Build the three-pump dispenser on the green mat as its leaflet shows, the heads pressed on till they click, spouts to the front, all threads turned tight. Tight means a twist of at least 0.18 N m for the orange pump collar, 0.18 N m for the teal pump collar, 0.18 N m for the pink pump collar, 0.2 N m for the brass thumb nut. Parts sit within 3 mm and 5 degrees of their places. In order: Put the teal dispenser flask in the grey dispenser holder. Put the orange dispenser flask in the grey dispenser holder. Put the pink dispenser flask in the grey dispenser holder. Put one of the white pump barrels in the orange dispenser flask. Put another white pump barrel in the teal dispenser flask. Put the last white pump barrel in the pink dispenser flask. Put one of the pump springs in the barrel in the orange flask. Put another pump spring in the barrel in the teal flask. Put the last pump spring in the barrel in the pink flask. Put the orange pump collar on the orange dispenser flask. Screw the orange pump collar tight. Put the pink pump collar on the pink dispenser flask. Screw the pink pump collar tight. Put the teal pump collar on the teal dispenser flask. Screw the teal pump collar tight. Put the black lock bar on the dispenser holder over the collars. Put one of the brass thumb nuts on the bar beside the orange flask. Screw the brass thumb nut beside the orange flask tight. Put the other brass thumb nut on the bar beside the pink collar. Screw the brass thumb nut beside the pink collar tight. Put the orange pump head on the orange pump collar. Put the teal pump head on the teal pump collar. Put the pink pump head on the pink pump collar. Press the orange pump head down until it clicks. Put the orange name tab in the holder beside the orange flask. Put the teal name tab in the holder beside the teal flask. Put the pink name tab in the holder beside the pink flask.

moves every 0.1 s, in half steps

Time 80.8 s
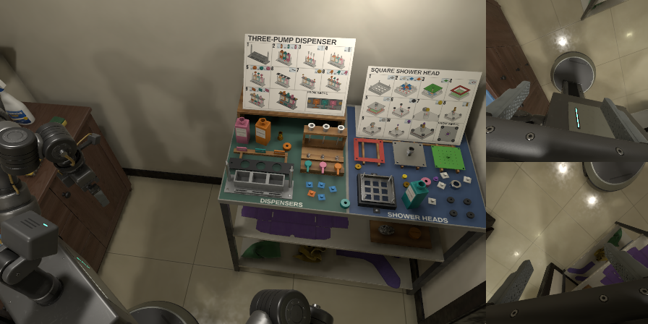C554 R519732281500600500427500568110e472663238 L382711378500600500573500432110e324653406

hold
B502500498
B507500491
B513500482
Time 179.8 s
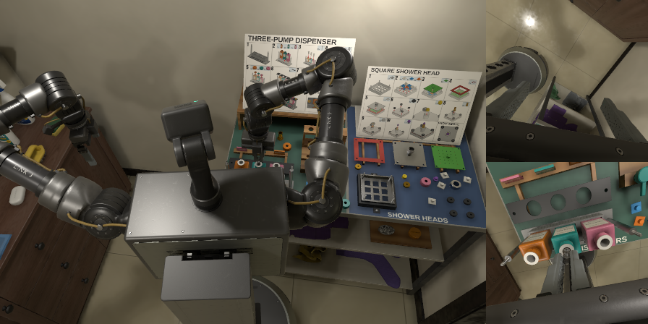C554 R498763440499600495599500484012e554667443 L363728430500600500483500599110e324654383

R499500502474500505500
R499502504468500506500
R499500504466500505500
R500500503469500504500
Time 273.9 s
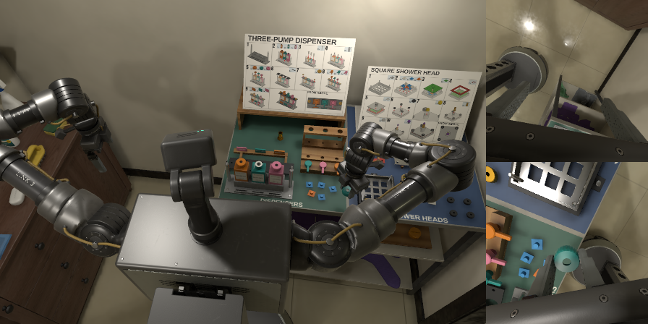C554 R576780414499600501551501414035e616687375 L374728423500600500495500600110e330654382

R458438513501416498500
R450444517501414498500
R441446518500414500500e463456540
R440452517498414499500e458456543
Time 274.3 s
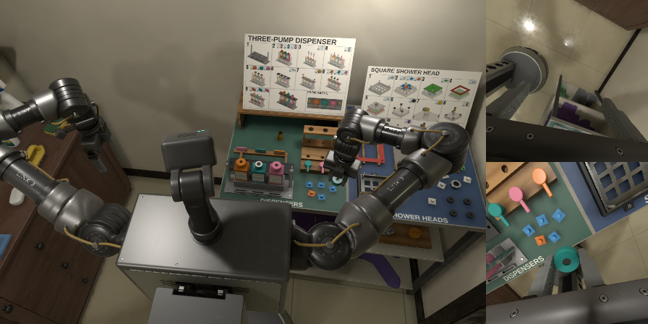C554 R564768418499600501592501462035e611679382 L374728423500600500495500600110e330654382

R437454520500414500500e452460544
R434460521500414500500e449450542
R433462522500412500500e442444541
R432466521500414500500e444454538
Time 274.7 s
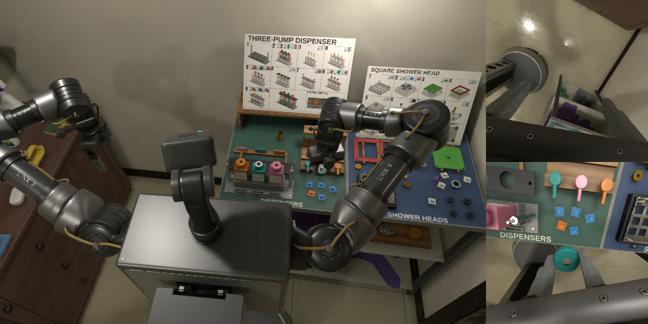C554 R550759423500600500597500526035e600668391 L374728424500600500495500600110e330654382

R429466522502414501500e442466537
R428470523502414501500e441472536
R429472524500414500500e439474534
R428476523500412500500e435474534
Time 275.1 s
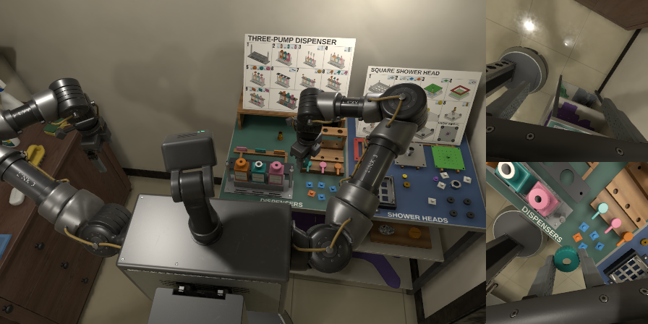C554 R535753428500600500562500579035e587661399 L374728423500600500495500600110e330654382

R426478525500414500500
R425482524500414500500
R425484524500412500500
R426490525502412501500
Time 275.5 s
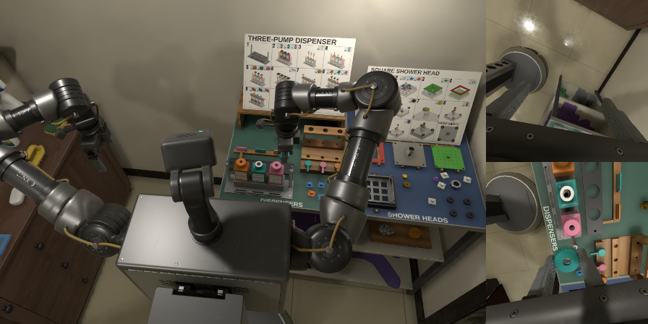C554 R518749433500600500500500600035e571657406 L374728424500600500495500600110e330654382

R426496525502414501500
R426506522502414501500
R429516522500414500500
R441530518500420500500
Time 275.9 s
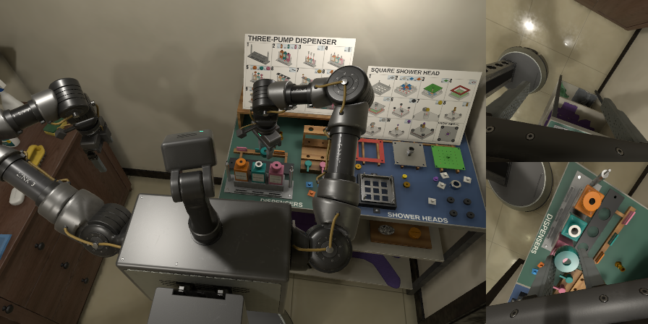C554 R503751438500600500441500581035e556657411 L374728423500600500495500600110e330654382

R456542515502428501500
R478538509502448501500
R493528502500470500500
R500514500500488500500
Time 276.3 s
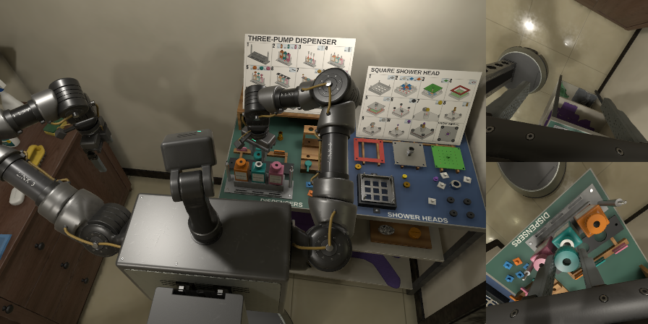C554 R498759440499600500418500557035e549661415 L374728424500600500495500600110e330654382

hold
hold
R498502499505500496500
R498508499512500494500
